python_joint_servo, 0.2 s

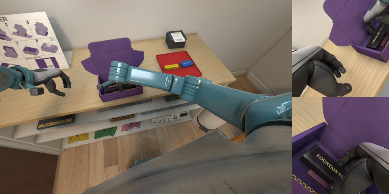R joints 58 13 -63 90 14 -87 66, 569 -49 34, 0 0 -100, 99 -12 0, 37, tips 16 20 124, 21 72 125, 4 73 125. L joints 52 35 -34 110 47 -85 16, 544 176 146, 0 0 -100, -88 47 0, 26, tips 15 -26 125, 21 -67 125, 4 -67 126. Torso joints 249. Base. Camera 156 -27 528, 49 -21 -85, -39 -92 0
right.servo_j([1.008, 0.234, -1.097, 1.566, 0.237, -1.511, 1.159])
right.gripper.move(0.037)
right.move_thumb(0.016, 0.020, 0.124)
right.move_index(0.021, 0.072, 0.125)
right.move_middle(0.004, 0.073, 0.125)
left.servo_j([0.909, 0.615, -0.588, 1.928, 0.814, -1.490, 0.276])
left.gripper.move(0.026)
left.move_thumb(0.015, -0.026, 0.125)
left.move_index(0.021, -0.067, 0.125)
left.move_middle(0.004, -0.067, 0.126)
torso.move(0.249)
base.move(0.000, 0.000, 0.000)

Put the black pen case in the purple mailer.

right.servo_j([1.001, 0.232, -1.099, 1.557, 0.230, -1.499, 1.161])
right.gripper.move(0.039)
right.move_thumb(0.016, 0.019, 0.124)
right.move_index(0.021, 0.074, 0.125)
right.move_middle(0.004, 0.074, 0.125)
left.move_index(0.021, -0.068, 0.126)
left.move_middle(0.004, -0.067, 0.125)
